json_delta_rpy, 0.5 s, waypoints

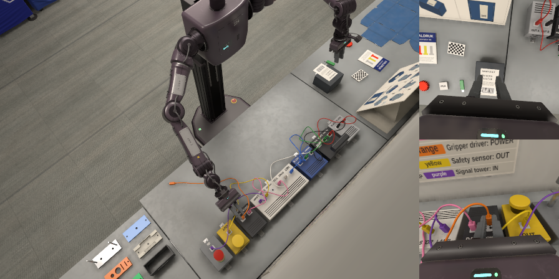R 726 -521 86, 91 0 -41, 0 -100 0, 12. L 515 410 213, 25 0 -97, 0 -100 0, 29. Base. Camera 944 -727 1438, -40 24 -88, 67 74 -10

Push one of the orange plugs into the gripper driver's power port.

{"right": {"position": {"x": -1.3, "y": -1.0, "z": -14.6}, "rotation": {"roll": 0.3, "pitch": -0.2, "yaw": 0.0}, "grip": 0.00}, "left": {"position": {"x": -0.3, "y": -0.1, "z": 0.1}, "rotation": {"roll": -0.1, "pitch": 0.0, "yaw": 0.0}}, "base": {"forward": 0.0, "left": -0.2, "turn_left": 0.0}}
